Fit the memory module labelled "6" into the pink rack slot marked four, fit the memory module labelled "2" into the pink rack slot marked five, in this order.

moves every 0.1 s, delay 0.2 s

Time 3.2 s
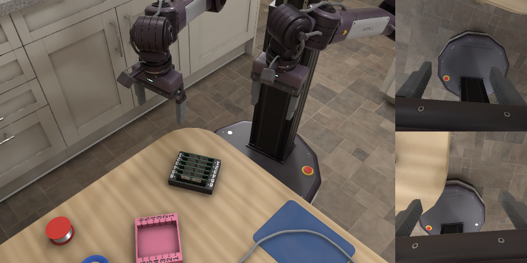C548 R472657410499600499418500557110e503622493 L539651406499600497417501556080e616617450

R497500502498501502500 L497499498499499500500
R493499502496502504500 L493498495498499501500
R488498502495502506500 L487498491495498502500
R484498503494502507500 L480498487493496503500
R480498505493502507500 L471497481491494505500
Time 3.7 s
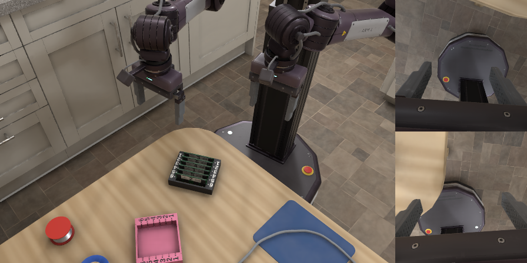C548 R471657411496600497419499559110e502622496 L537651405498600496417501555080e616618448

R478498505493502507500 L465497476489493506500
R475497506493502507500 L461496472488493506500
R474497506493502507500 L459497471487492506500
R474497507494502506500 L458498471487492507500
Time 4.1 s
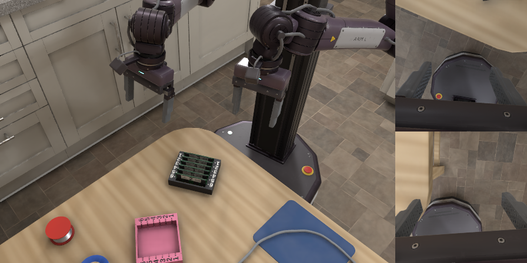C548 R462656412485598487421496561110e496622503 L525650396493598482412503548080e612620433

R474497507494502506500 L460498472487492507500
R476497507495502506500 L465498475488493506500
R478497506495502505500 L470499479490494506500
R481497505496501504500 L477501485493496505500
